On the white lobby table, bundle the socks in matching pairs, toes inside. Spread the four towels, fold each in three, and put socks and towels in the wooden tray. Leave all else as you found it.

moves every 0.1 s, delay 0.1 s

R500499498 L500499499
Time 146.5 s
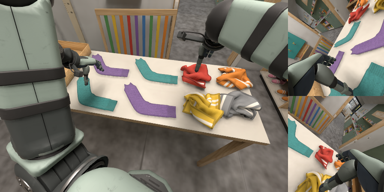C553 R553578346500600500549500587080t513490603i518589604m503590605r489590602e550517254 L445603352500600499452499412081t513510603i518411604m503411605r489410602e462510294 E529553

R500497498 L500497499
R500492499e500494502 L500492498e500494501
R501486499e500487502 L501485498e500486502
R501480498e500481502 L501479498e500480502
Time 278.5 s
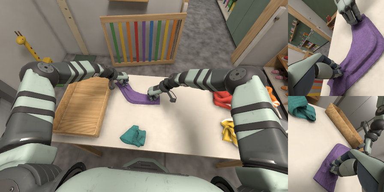C559 R514668347500600500401500511000t512534605i519543606m502541605r489539602e569573302 L468669372500600500416500445000t514467606i518455606m507458606r489461602e423575310 E505558

R500502500 L500502500
L501501499
hold
hold
hold
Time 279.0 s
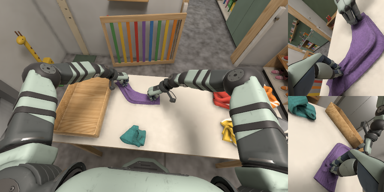C559 R514669347500600500401500511000t512534605i519543606m502541605r489539602e568574302 L468670373500600500416500445000t514467606i518455606m507458606r489461602e423577310 E505558

R502501499t505531484 L500500499t503467483i497519491
R504501499t504521490i498489495m502498498r499505501 Lt501478490i499509496m497502498r499493502
R505501498t502501497i499504499m501510500r499513501 Lt499504498i499492500m497488500r499484502
R505500498t501486500i500515500m501516501r500517500 L501500499t498519499i500479500m499477500r500476501
R504500499t501483500i499516500m501517500r501516499 Lt499523500i499478499m499480500r501480500
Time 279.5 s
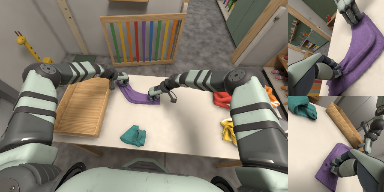C559 R515670347500600500401500511002t512533603i519548606m503549605r489549603e569574302 L468670373500600500416500445008t513469604i518449606m504448606r488448604e424577310 E505558

R504500499t501482501i498516499 Lt499522499r501488499
R504500498t500492500i498512498m501508500r500506499 Lt500516499i499493499m499493499r501492499
R504499498i498508498r500503500 Lt500511499
R504499499m500503500 Lt500503500
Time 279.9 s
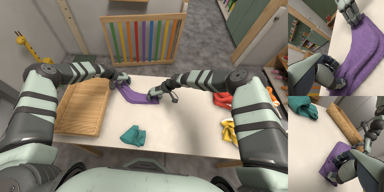C559 R517670347500600500401500511031t513518604i517563604m504561605r489559602e570574302 L468670373500600500416500445045t512491604i518432605m504434605r489434603e424577310 E505558

R504499499t500503500i500503501r500500501 Lt500498500m500499500
R504500498t500508499i501498501m500499500r500498500 Lt500496500
R504499498t501515497i501493500m500496499
Rt502520494i500488499m500493499
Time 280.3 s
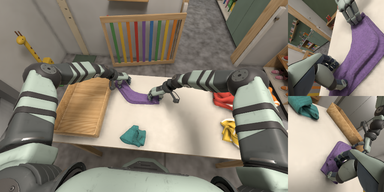C559 R518670346500600500401500511029t513522604i517565605m504562605r489559602e571574302 L468670373500600500416500445046t513491604i518432605m503432605r490432603e424577310 E505558

hold
Rt500506499i500495500r500499500
Rt499497502i500500501r500497500
Rt499493504m500499501r500496500
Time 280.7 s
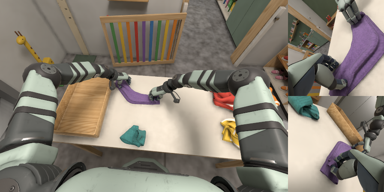C559 R518670346500600500401500511005t514538600i517556604m504556604r489558602e571573302 L468670373500600500416500445045t513490604i518432605m503432605r490432603e424577310 E505558

Rt499494503r500496500
Rt499495502i500501500r500497500
Rm500499500r500497500
Rt500497501
Ri500501500 L500495498
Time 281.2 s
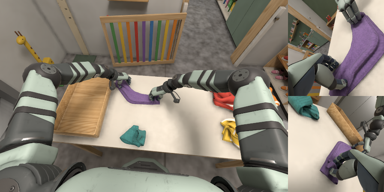C559 R518670346500600500401500511013t513530603i517557605m504555605r489553602e571573302 L468670373500600500416500445045t513490604i518432605m503432605r490432603e424577310 E505558

L500490498
Rt500499500 L500487499
Rt500499500 L500487499
R501500499i500501500 L499489501
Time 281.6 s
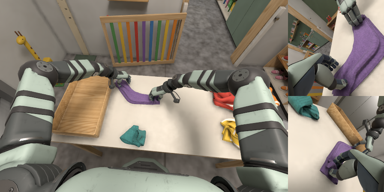C559 R518670346500600500401500511015t513529604i517557605m504555605r489552602e571573302 L468666373500600500416500445045t513490604i518432605m503432605r490432603e423574310 E505558

Rt500499500 L497492504
L495494507
L495496508
Ri500501501 L496496508
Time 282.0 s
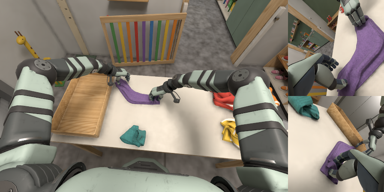C559 R519670346500600500401500511016t513528604i517558605m504555605r489552602e571573302 L467664375500600500416500445045t513490604i518432605m503432605r490432603e423573310 E505558

L496495508
L496495507
L496496507
L495497508
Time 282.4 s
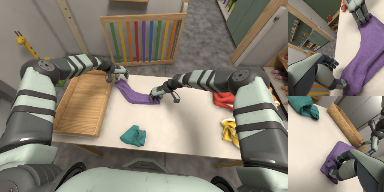C559 R519670346500600500401500511016t513528604i517558605m504555605r489552602e571573302 L465662379500600500416500445045t513490604i518432605m503432605r490432603e424574311 E505558

L495499510
L495501511
L496501511
L497500507
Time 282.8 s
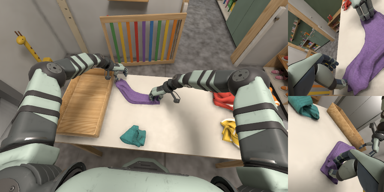C559 R519670346500600500401500511016t513528604i517558605m504555605r489552602e571573302 L462662385500600500416500445045t513490604i518432605m503432605r490432603e428578311 E505558

L499499502
hold
hold
hold
hold
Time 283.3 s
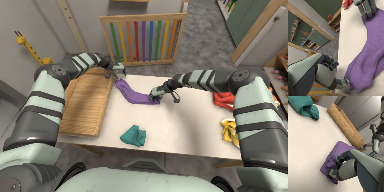C559 R519670346500600500401500511016t513528604i517558605m504555605r489552602e571573302 L462662386500600500416500445045t513490604i518432605m503432605r490432603e429579312 E505558

L500498498
hold
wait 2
L500503495500497499500
L499507492500495499500
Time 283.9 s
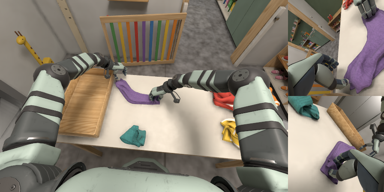C559 R519670346500600500401500511016t513528604i517558605m504555605r489552602e571573302 L462662385500600500416500445045t513490604i518432605m503432605r490432603e429579312 E505558

L499508491500494500500
L499508491500494500500
L499508491500493500500
L499508491500494500500
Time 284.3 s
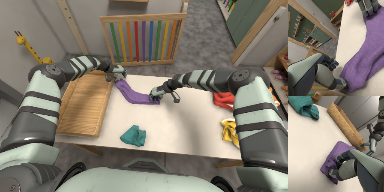C559 R519670346500600500401500511016t513528604i517558605m504555605r489552602e571573302 L461666383500600500421500439045t513490604i518432605m503432605r490432603e426578311 E505558

L499506494
R500500499 L500505497500499500500
R500501499 L501505499
L501504499
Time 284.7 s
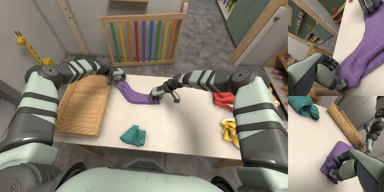C559 R519670347500600500401500511016t513528604i517558605m504555605r489552602e571574302 L461669381500600500425500434045t513490604i518432605m503432605r490432603e424579310 E505558

L500504498
Rm500500501 L500504498
R500501499
Lt500499501
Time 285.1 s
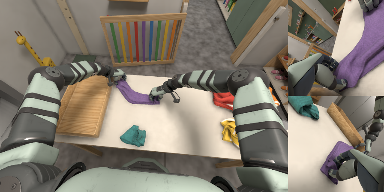C559 R518670347500600500401500511016t513528604i517558605m504555605r489552602e571574302 L461671381500600500425500434045t513490604i518432605m503432605r490432603e425581311 E505558

L500501499
hold
hold
hold
hold
Lt500498500
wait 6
Li500501500r500501500
Lt500496500i500504500m500504500r500505500
Lt500495500i500505500m500505500
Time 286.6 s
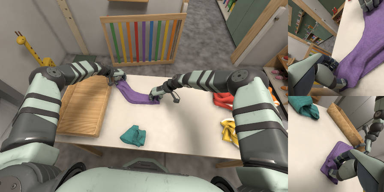C558 R518670347500600500401500511016t513528604i517558605m504555605r489552602e571574302 L461671381500600500425500434045t513489605i518432605m503432605r490432603e425581311 E505558

Li500505500r500505500
Lt500495500i500505500m500505500r500506500
Lt500495500i500505500m500505500r500506500
Li500505500m500505500r500506500
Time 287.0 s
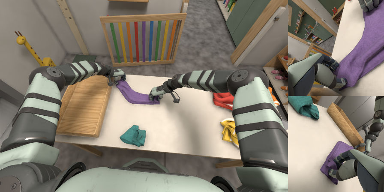C558 R518670347500600500401500511016t513528604i517558605m504554605r489552602e571574302 L461671381500600500425500434037t513487605i518438605m504438605r490438603e425581311 E505558

Lt500494500i500505500m500505500r500506500
Li500505500m500505500r500506500
Lt500493500i500506500m500505500r500506500
Lt500493499i500506500m500505500r500506500
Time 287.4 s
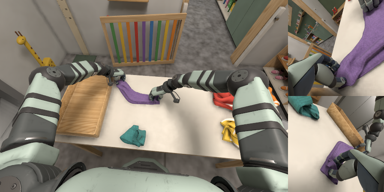C558 R518670347500600500401500511016t513528604i517558605m504554605r489552602e571574302 L461671381500600500425500434028t512484605i518444606m504444605r490446603e425581311 E505558

Lt500492499i500506500m500505500r500506499
Lt500493500i500506500m500505500r500506499
Lt500494500i500506500m500505500r500506500
R501501498 Lt500494500i500507500m500505500
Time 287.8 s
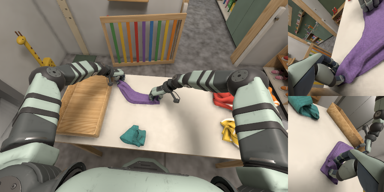C558 R518670347500600500401500511016t513528604i517558605m504554605r489552602e571574302 L461671381500600500425500434016t512478605i518451606m504450605r490453602e425581311 E505558

Lt501493500i500507499m500505500r500505500
Lt501493500i500507498m500505500r500506500
Lt501493500i500506498m500505500
Lt500495499m500505500
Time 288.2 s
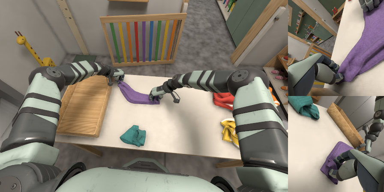C558 R518670347500600500401500511016t513528604i517558605m504555605r489552602e571574302 L461671381500600500425500434005t512474605i518458605m504455606r489459603e425581311 E505558

Lt500494498i500502499
Lt502482494i499506497m500504497
Lt503471488i498512494m501507495
Lt504466484i497516492m501509494
hold
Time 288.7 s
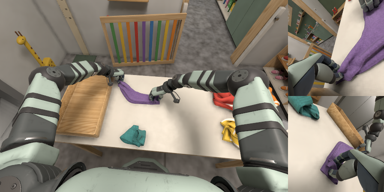C558 R518670347500600500401500511016t513528604i517558605m504555605r489552602e571574302 L461671381500600500425500434001t512472605i518458605m503458606r490462603e425581311 E505558

hold
Lm498509495
hold
hold
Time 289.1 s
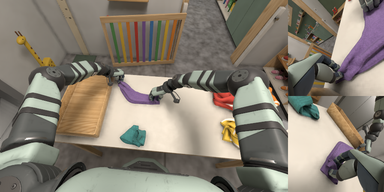C559 R518670347500600500401500511016t513528604i517558605m504555605r489552602e571574302 L461671381500600500425500434000t513471605i519459605m506458606r490462603e425581311 E505558

hold
Lt504468484i497517491
hold
L500500498501500501500
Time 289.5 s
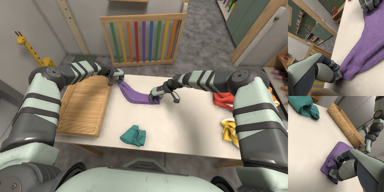C559 R518670347500600500401500511016t513528604i517558605m504555605r489552602e571574302 L461671381500600500425500434000t513470605i518458605m503458605r490462603e425581311 E505558

L501496497503499503500
L502491496505499504500e494490499
L503488495506500505500i498519491e492488497
L503487495506501505500
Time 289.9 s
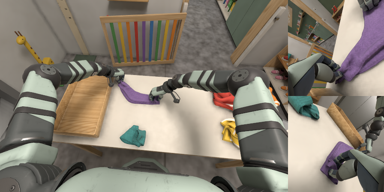C559 R518670346500600500401500511016t513528604i517558605m504555605r489552602e571574302 L461669380496600505425500434000t513469605i518457606m503458605r490462603e423578310 E505558

L503487495506500505500
R501501499 L504488495506500506500m502509495
L505490493507500506500
L506492492507500506500
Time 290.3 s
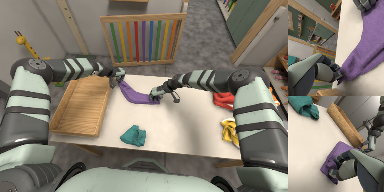C559 R519670347500600500401500511016t513528604i517558605m504555605r489552602e571574302 L462664379488598514425500434000t513469605i518457606m505458606r490462603e421571309 E505558

L506492492507500506500
L506492492507500506500
L506493492506500506500
L506493491506500506500
